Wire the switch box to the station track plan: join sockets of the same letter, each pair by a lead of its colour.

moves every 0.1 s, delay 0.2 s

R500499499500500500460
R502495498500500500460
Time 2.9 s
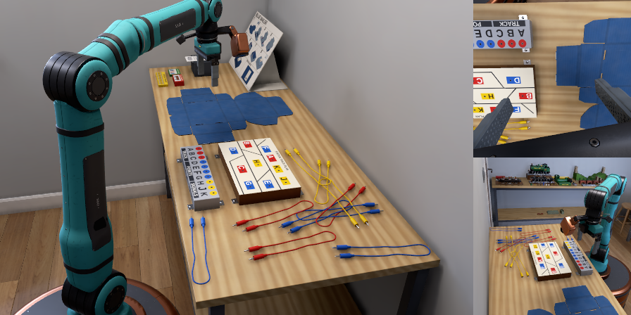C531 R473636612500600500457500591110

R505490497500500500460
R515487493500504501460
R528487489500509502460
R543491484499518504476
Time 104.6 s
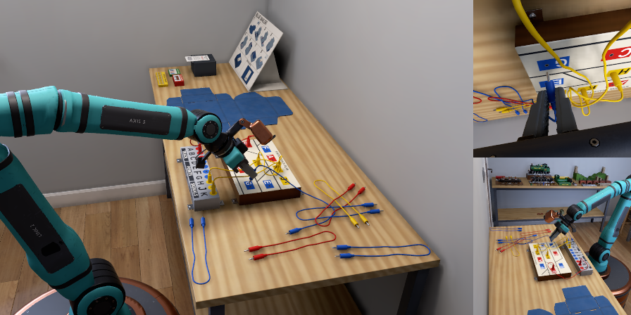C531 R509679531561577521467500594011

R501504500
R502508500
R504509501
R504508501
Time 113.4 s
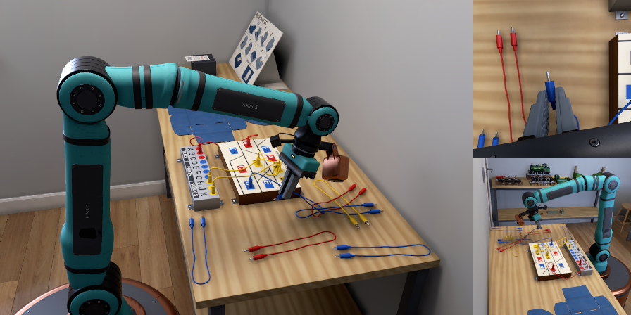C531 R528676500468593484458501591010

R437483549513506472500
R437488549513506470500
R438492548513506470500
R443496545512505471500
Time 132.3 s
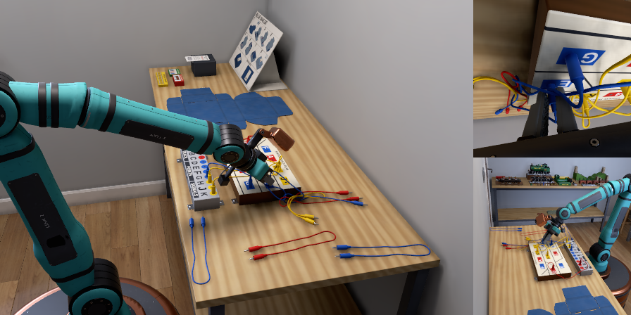C531 R521686532552575539439500580011

hold
R501506501
R500501501498500502510
R500500500498500502507
R500497500
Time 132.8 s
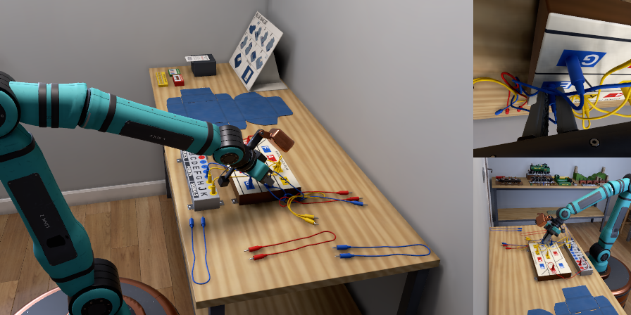C531 R521686532553575540439500580011

hold
R498495499
R495492497
R491486494
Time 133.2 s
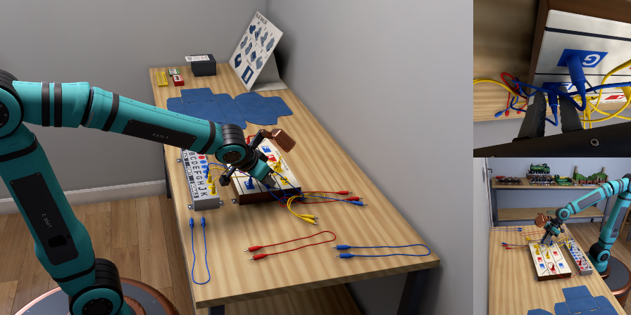C531 R522686532551577538439501580018

R486476489
R482468487
R476459486499496502500
R473454487497491504504
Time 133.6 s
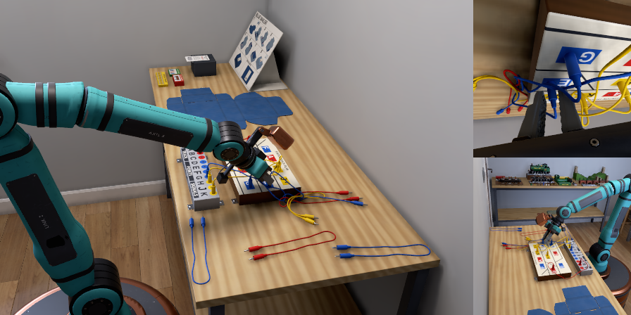C531 R520683531551577538439501580018

R477460490492482508500
R484470494487473511500
R494481499483467513500
R501488502481463513500
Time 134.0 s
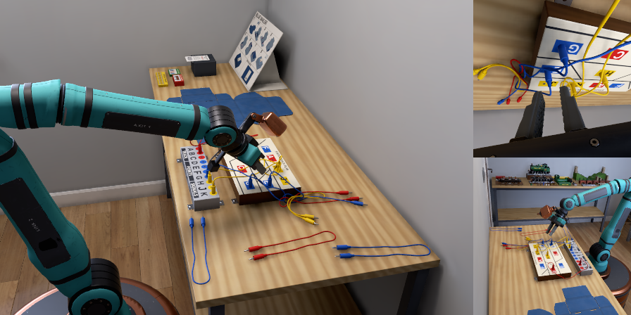C531 R513672527548578540435501576022

R507492503480462512500
R511495504478461510500
R515496505477462508500
R518497506477462506500
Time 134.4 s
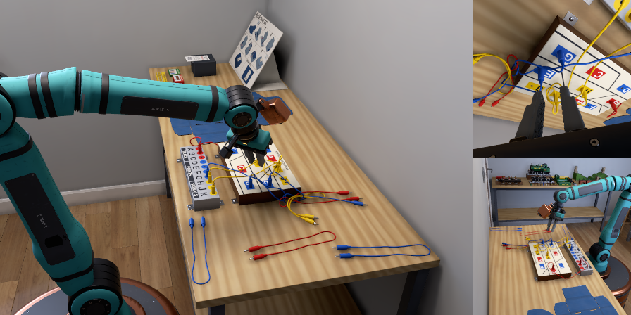C531 R512665527521591536411502546022

R521497507476462503500
R523498508476462501500
R525498509476462498500
R528499509477462495500
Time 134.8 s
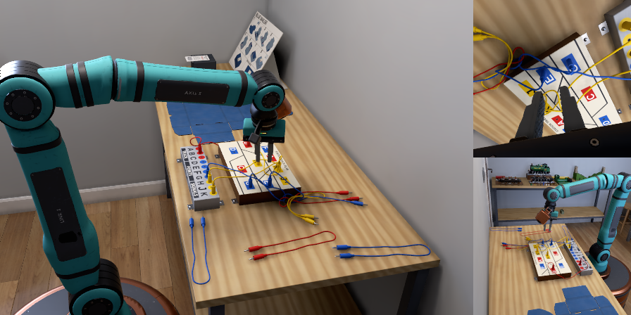C531 R516665528504598520401502511022

R530499509478462493500
R532499510479463491500
R535499511480463489500
R536500511482464487500
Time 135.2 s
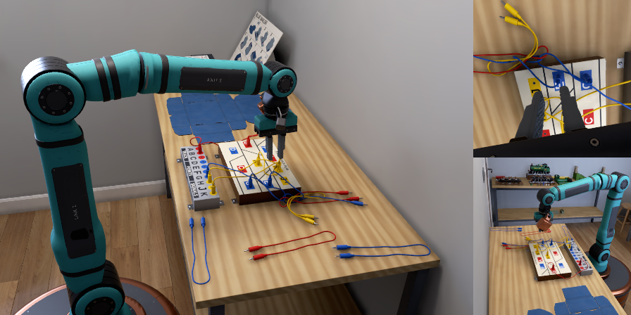C531 R525665531504600493406501465022

R536500510484467487500
R534500510487472487500
R530501508491478489500
R526503507494485492500
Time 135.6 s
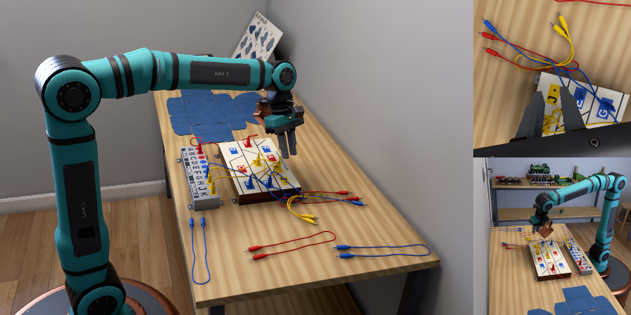C531 R537665534521595477426500432022

R518503505497491495500
R511503503
R504501501
hold
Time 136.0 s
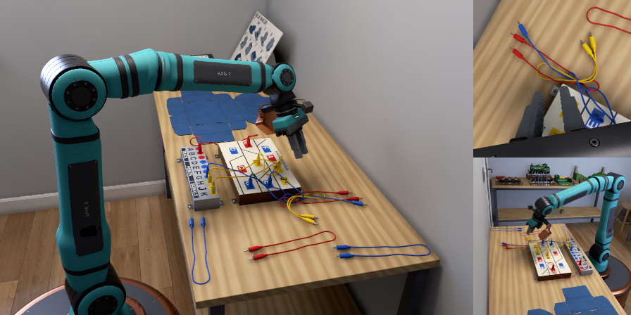C531 R545666536534590475441500420022

hold
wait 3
R499499498
hold
hold
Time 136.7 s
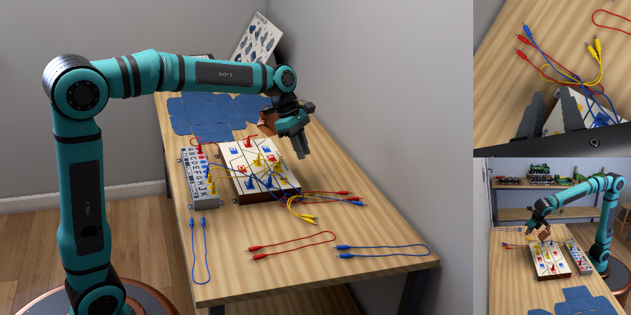C531 R547666537536590475442500418022

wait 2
R499493498
R498488495500499501500
R496484485500496502500
R494486474501491503500
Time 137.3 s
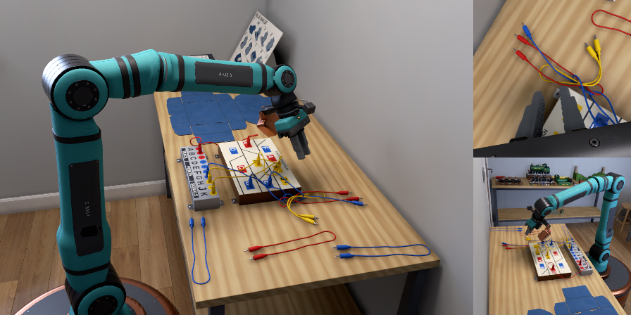C531 R546666537536590475442500418022

R491494460503484506500
R488504448504477508500
R487516443504473510500
R488527444504473510500
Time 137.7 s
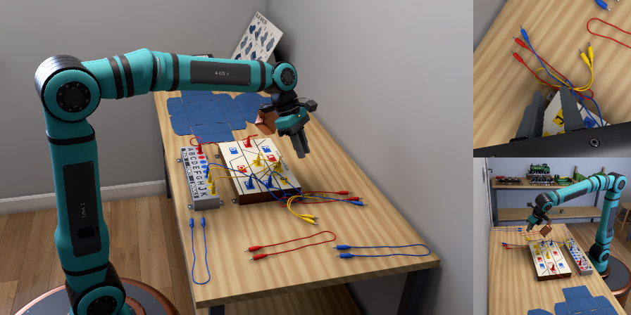C531 R545663530535591479449500414022

R491535453503476509500
R493538464502481507500
R496535475501487505500
R499530485
